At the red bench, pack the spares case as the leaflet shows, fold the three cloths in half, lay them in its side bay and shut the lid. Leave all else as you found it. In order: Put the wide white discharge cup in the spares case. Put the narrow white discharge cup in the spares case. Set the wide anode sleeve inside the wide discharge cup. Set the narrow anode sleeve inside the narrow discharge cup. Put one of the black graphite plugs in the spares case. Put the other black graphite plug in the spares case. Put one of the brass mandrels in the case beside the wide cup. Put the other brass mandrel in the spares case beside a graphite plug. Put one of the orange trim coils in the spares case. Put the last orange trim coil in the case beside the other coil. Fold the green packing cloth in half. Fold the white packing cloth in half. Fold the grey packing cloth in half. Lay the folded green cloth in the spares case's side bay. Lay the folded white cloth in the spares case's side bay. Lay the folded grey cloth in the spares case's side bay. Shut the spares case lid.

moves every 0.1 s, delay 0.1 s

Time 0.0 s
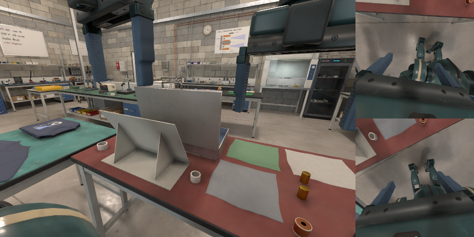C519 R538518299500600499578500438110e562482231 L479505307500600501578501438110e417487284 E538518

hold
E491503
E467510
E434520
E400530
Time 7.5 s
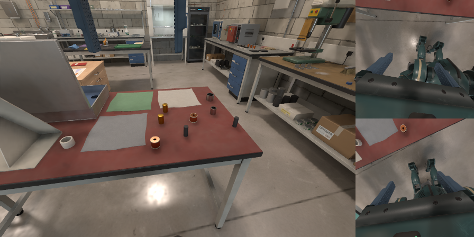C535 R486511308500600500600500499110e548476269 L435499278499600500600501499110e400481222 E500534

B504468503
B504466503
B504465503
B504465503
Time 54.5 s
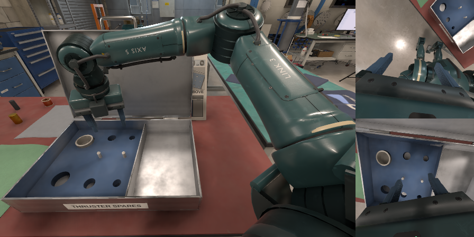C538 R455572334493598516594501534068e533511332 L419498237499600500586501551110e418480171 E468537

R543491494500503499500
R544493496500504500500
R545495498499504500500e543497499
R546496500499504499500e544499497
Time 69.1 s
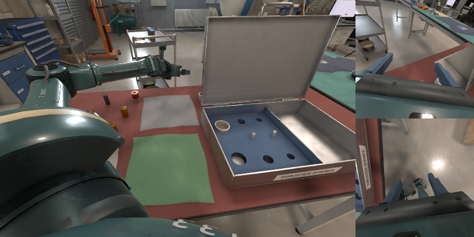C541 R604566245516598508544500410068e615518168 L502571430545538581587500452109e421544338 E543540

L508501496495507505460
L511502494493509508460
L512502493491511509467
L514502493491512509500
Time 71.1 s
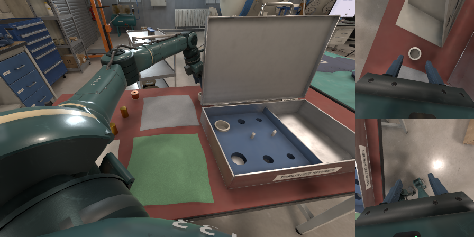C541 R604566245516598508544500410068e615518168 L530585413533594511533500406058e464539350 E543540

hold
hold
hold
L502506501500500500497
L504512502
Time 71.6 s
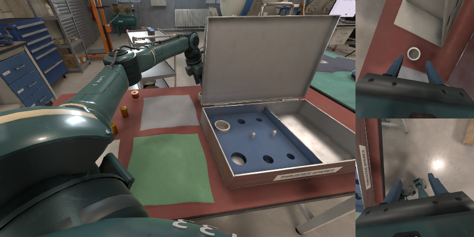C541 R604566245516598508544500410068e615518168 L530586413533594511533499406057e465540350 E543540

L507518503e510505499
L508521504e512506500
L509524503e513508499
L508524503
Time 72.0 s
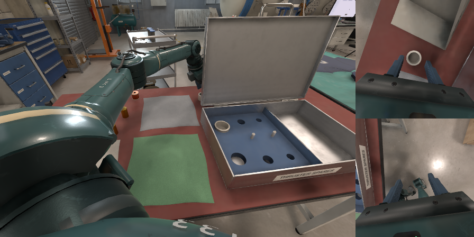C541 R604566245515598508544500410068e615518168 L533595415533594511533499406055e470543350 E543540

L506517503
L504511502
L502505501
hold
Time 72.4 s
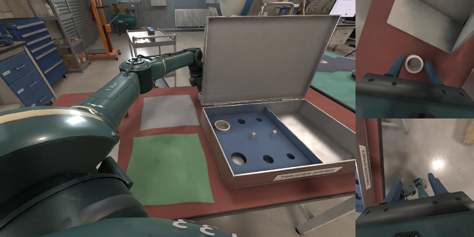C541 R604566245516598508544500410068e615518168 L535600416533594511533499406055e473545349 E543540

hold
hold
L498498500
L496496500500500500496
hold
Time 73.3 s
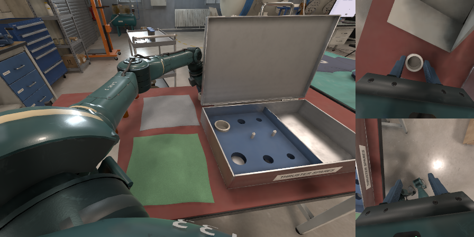C541 R604566245516598508544500410068e615518168 L534599415533594511533500406044e472545350 E543540

L500500500500500500496
hold
L500500500500500500496
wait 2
L496489499
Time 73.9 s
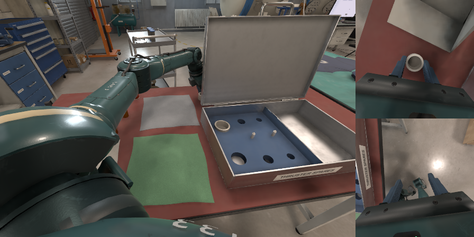C541 R604566245516598508544500410068e615518168 L534599415533594511533500406043e472545350 E543540

L491477498500500500505
L484467495
L478466492
L470472489499498499500
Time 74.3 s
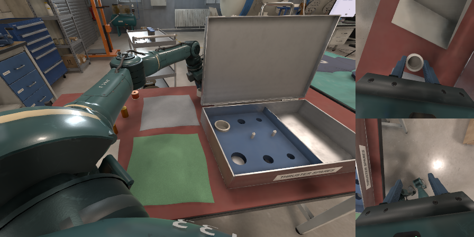C541 R604566245515598508544500410068e615518168 L531591414533594511533500406043e466541350 E543540

L464479485499497499500
L460485483500496500500e449493491
L459487481500496500500
L460490479499497500500
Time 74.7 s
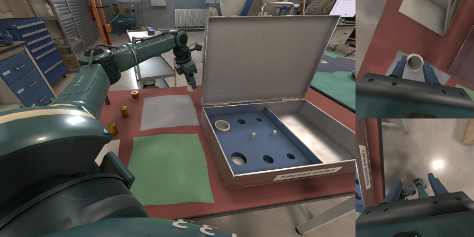C541 R604566245516598508544500410068e615518168 L514581407533593513538500407043e442538347 E543540

L464491477499497500500
L472492474499496500500
L479493470500496500500
L487494465500496500500
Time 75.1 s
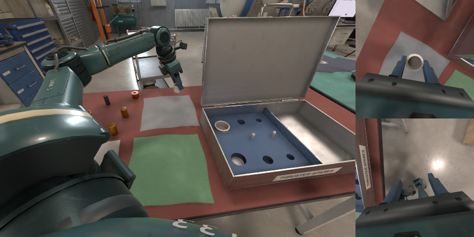C541 R604567245515598508544500410068e615518168 L502578399533593514542499409043e429539342 E543540

L493495462500495500500
L500497458499495500500
L505498455499495500500
L508498454499495500500
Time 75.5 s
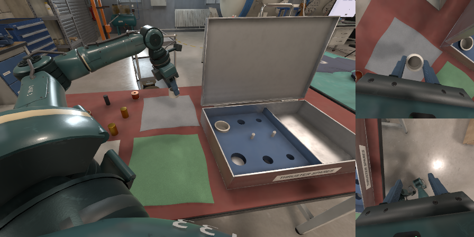C541 R604567245515598508544500410068e615518168 L498576383532593517548499412043e419540336 E543540

L510499454500495500500
L512499455500495500500
L515499456499496500500
L519499460499497500500
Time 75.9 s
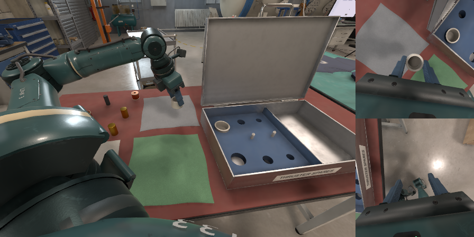C541 R604567245516598508544500410068e615518168 L502576363530593519555500417043e415540334 E543540

L523499462500497500500
L528499464500497500500e526491516
L532499466
L535499468500498500500
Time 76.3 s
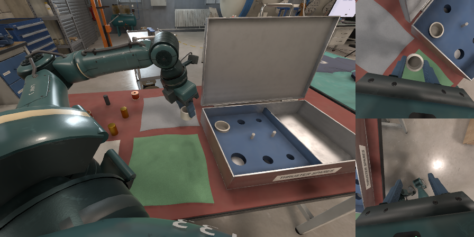C541 R604566245516598508544500410068e615518168 L511575347529594520559499419043e423538339 E543540

L536500470
L537500470500498499500
L537499470500498499500
L537499471500498500500e551488510
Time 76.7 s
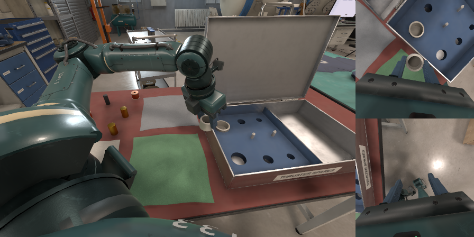C541 R604566245516598508544500410068e615518168 L527575334528594521561500421043e442533347 E543540

L537501471499498500500e553488505
L535508473
L531516476
L523518483
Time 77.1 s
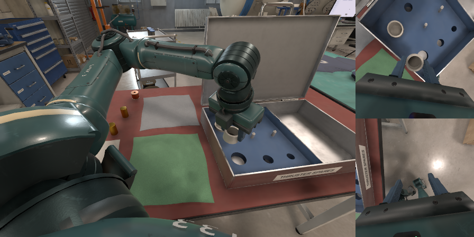C541 R604566245516598508544500410068e615518168 L544576320527594521563499423043e469530349 E543540

L515514490500500499500
L506508495
hold
L500500500
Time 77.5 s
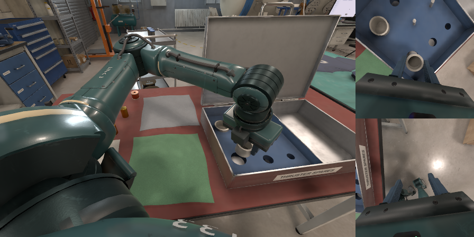C541 R604566245516598508544500410068e615518168 L549581316528594521563499423043e474531349 E543540

hold
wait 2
L500505501
L500510502
L501514503
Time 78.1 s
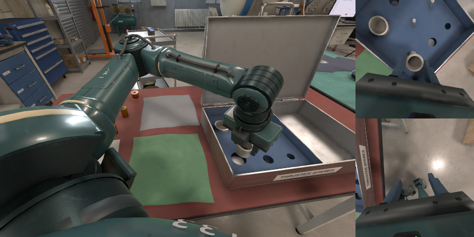C541 R604566245516598508544500410068e615518168 L549583316528594521563499423043e474533349 E543540

L501516503500500499500
L501514502
L500509501
L500504501
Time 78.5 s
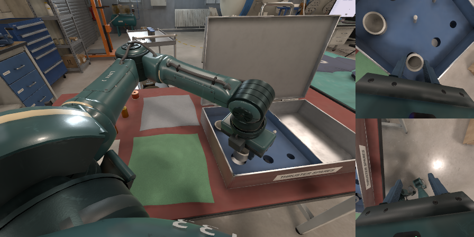C541 R604566245516598508544500410068e615518168 L550589318529593521563498423043e474536349 E543540

hold
hold
hold
L500502500
L500504499
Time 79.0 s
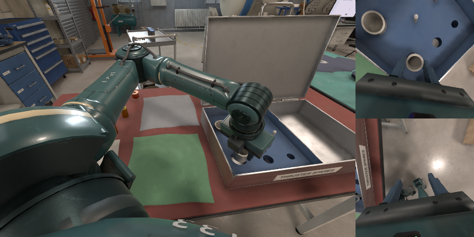C541 R604566245516598508544500410068e615518168 L550590318529593521563498423043e473536349 E543540

L500505499
L500505500
hold
hold
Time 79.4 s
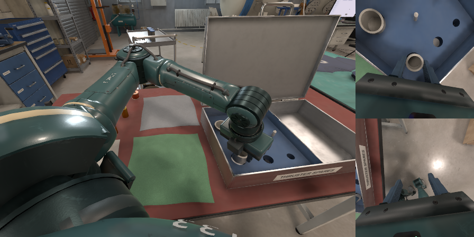C541 R604566245516598508544500410068e615518168 L550592318529593521563498423043e473537349 E543540

hold
L500500500
L500501500
L500503500
L500504499
L500505499e499499501
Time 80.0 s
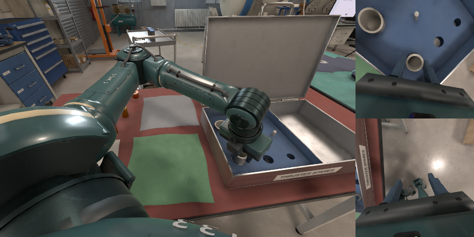C541 R604566245516598508544500410068e615518168 L550592318529593521563498423043e474537349 E543540

L500506500
L500506500
L500506500
L500504500
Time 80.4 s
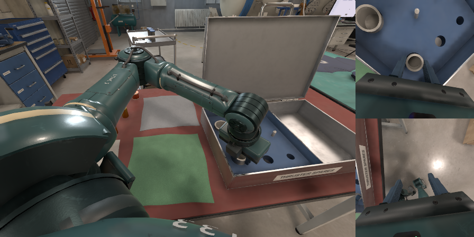C541 R604566245516598508544500410068e615518168 L550595318529593521563498423043e474538349 E543540

hold
hold
hold
L500499500500500500511
hold
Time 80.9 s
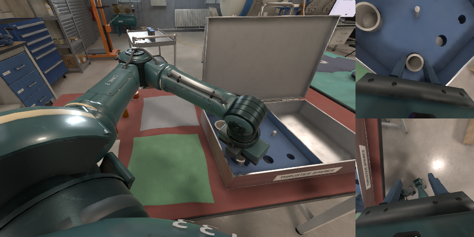C541 R604566245516598508544500410068e615518168 L550596318529593521563498423043e474539349 E543540

hold
hold
hold
hold
L500490500500500500504
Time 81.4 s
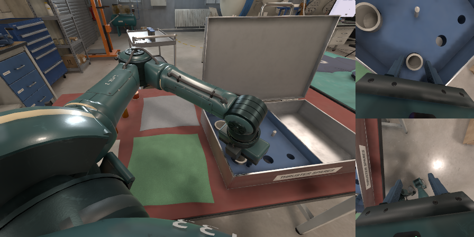C541 R604566245516598508544500410068e615518168 L550596318529593521563498423054e474539349 E543540

L500478500
L500466500
L500461500
L500467500
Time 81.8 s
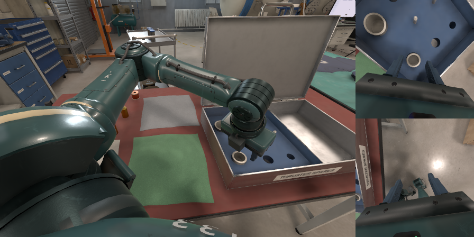C541 R604566245516598508544500410068e615518168 L550585318529593521563498423058e473535349 E543540

L500478500e499486498
L500489501
hold
hold
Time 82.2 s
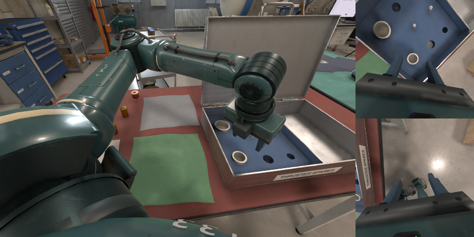C541 R604566245515598508544500410068e615518168 L549577318529593521563498423058e473529348 E543540

B500500501
B501498510
B504496526
B507494543
B509492556
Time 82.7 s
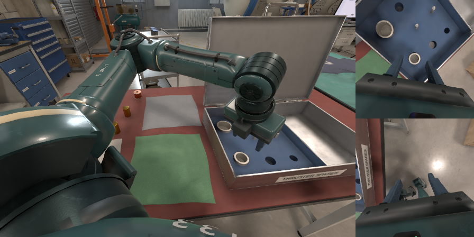C541 R604566245516598508544501410068e617518170 L550577318529593521563498423058e471529348 E543540

B510490564
B509490565
B508491559
B507493548
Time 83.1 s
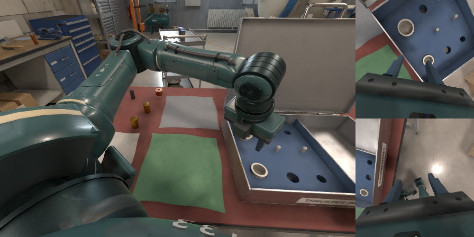C541 R604566245515598508544500410068e617518170 L549577318529593521563498423058e471529348 E543540

B505495532
B502498514
hold
hold
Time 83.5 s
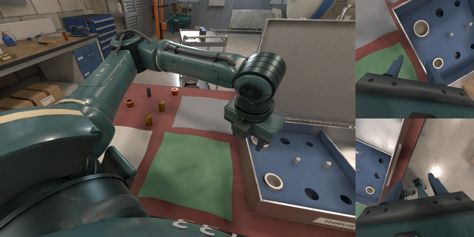C541 R604566245515598508544500410068e615518168 L549577318529593521563498423058e473529348 E543540

hold
hold
L490500506499498501503
L479500514499496501500
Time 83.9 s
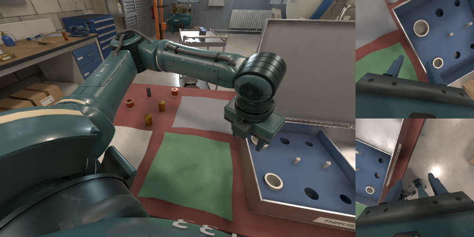C541 R604566245516598508544500410068e615518168 L549577318529593521563498423058e473529348 E543540

L469499521498493501500
L463499525498492502500
L460500526498491503500
L459500526498491502500
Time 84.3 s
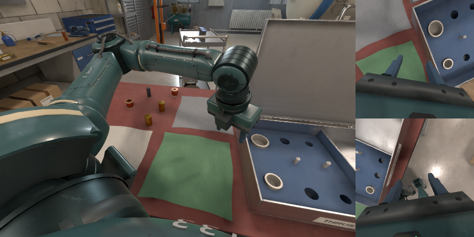C541 R604566245515598508544500410068e615518168 L536577327524595521571498429061e454532349 E543540

L459499526497491502500
L459499527497492503500
L460500527498492503500e460505486
L461500526498491502500e461505484
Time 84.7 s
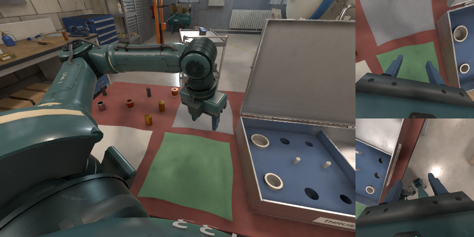C541 R604566245515598508544501410068e615518168 L518577338519596520579497439061e435535344 E543540

L460499525498491502500e462505482
L460499525498491503500
L460499524498491503500
L460499523498491503500
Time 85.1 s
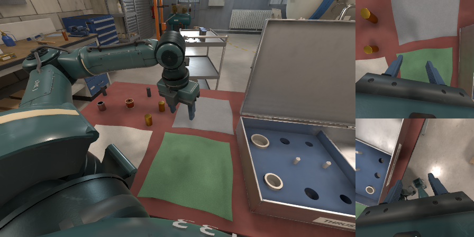C541 R604566245515598508544500410068e615518168 L504576348514597519586498448061e423537339 E543540

L458500521498492502500
L457500518498492502500
L457500516498491502500
L456499515498491502500
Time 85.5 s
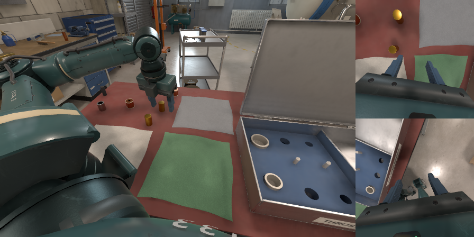C541 R604566245515598508544500410068e615518168 L484576357508598517592499461061e408541328 E543540

L456499512499492502500
L456500510500493501500
L455500508500493500500e480510472
L454499507500493500500e483511473
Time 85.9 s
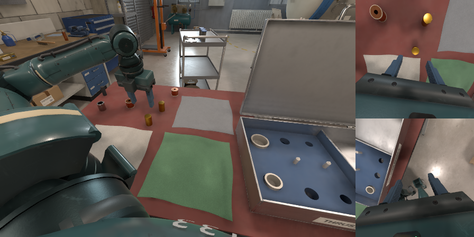C541 R604566245515598508544500410068e615518168 L465576362505598516596500471061e399544317 E543540

L454499505500493501500
L454500502500493501500
L453501500500492501500
L453500500500492500500e486498469
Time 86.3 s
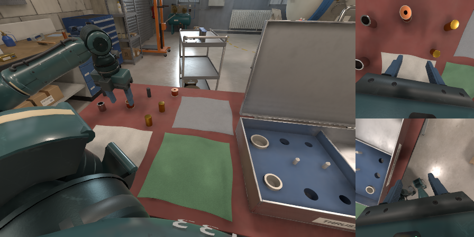C541 R604566245515598508544500410068e615518168 L445577364503599517598500482061e393549305 E543540

L453500500500493500500e487490469
L453500499500493500500e489492470
L453500498500493500500e492499473
L455501496500493501500e494502476
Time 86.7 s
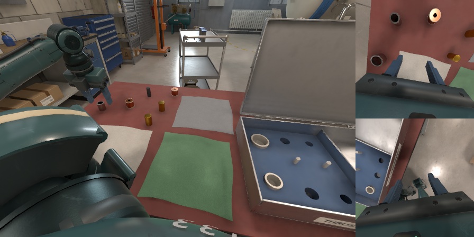C541 R604566245515598508544500410068e615518168 L428576364502599517600500491061e389545295 E543540

L457504491500493501500e495503475
L459506484500493501500e495506470
L462508477500494500500
L466509474500494500500
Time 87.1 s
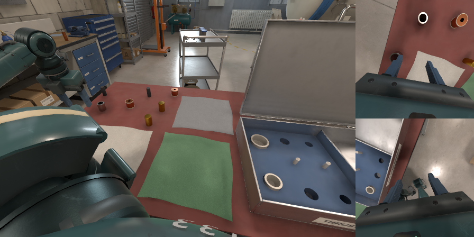C541 R604566245515598508544500410068e615518168 L407578359499599517600500502061e386548280 E543540

L475508478500496500500
L484505484500497500500
L492503492
hold
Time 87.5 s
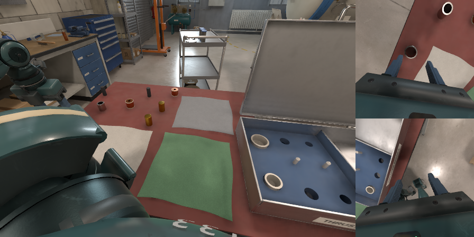C541 R604566245515598508544500410068e615518168 L397581350499598517600500508061e386549271 E543540

hold
hold
hold
L499506502500500500496
L498513503
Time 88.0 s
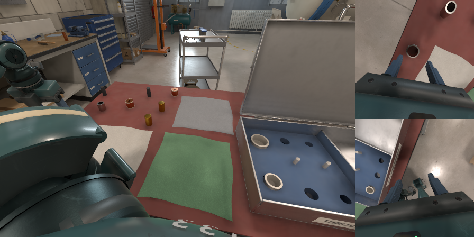C541 R604566245516598508544500410068e615518168 L397581350499598517600500508059e386549271 E543540

L497520504e501508501
L497524505
L497526506
L497525505
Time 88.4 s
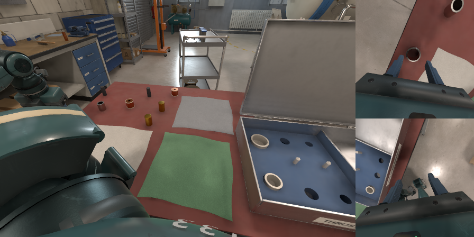C541 R604566245515598508544500410068e615518168 L396590352499599517600500508057e386552271 E543540

L497519504
L498512503
L499506501
hold
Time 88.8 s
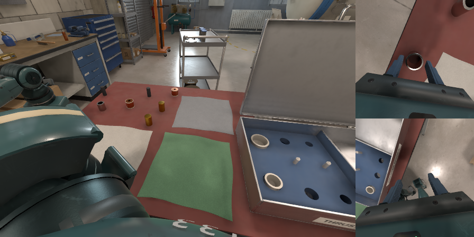C541 R604566245516598508544500410068e615518168 L395597354499599517600500508057e386553271 E543540

L500500500
hold
L500500500500500501496
hold
L500500500500500500496
